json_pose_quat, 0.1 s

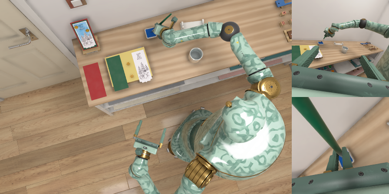R 707 -266 118, 63 -36 -69, -75 -53 -40, 11. L 355 216 273, 37 -93 -7, -93 -37 5, 110. Base. Camera 338 272 1471, 11 -12 -99, -76 -65 -1
{"right": {"position": [0.707, -0.266, 0.118], "rotation": [0.012, -0.781, 0.483, -0.395], "gripper": 0.011}, "left": {"position": [0.355, 0.216, 0.273], "rotation": [0.398, 0.615, -0.396, 0.554], "gripper": 0.110}, "base": [0.000, 0.000, 0.000]}

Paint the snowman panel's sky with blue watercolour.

{"right": {"position": [0.710, -0.262, 0.121], "rotation": [0.009, -0.783, 0.482, -0.393], "gripper": 0.000}, "left": {"position": [0.356, 0.216, 0.273]}}
